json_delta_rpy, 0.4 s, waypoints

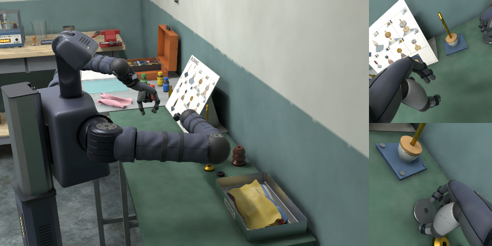R 554 -50 15, 0 0 -100, 99 13 0, 35, tips 15 11 125, 14 77 125, 6 45 63, -10 42 56, -22 41 51. L 423 198 163, 0 -5 -100, -100 0 0, 33, tips 16 -22 125, 24 -71 126, 6 -71 126, -10 -40 66, -22 -39 59. Base. Camera -378 -1454 843, 47 80 -37, 86 -51 -2

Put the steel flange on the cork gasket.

{"right": {"position": {"x": 0.3, "y": 0.1, "z": 4.2}, "rotation": {"roll": 0.1, "pitch": -0.4, "yaw": -0.4}, "grip": 0.13, "thumb": {"thumb_x": 0.9, "thumb_y": 17.0, "thumb_z": -2.0}, "index": {"index_x": 2.2, "index_y": -18.5, "index_z": -3.8}, "middle": {"middle_x": 0.0, "middle_y": 0.0, "middle_z": -0.1}, "ring": {"ring_x": -0.4, "ring_y": 0.3, "ring_z": -0.3}, "little": {"little_x": 0.6, "little_y": -0.6, "little_z": 0.5}}, "left": {"position": {"x": -0.1, "y": 0.0, "z": 0.1}, "thumb": {"thumb_x": -0.1, "thumb_y": 0.3, "thumb_z": 0.0}, "index": {"index_x": 0.4, "index_y": -0.6, "index_z": 0.0}, "ring": {"ring_x": -0.1, "ring_y": -1.1, "ring_z": -1.1}, "little": {"little_x": 0.5, "little_y": -0.2, "little_z": -0.3}}}
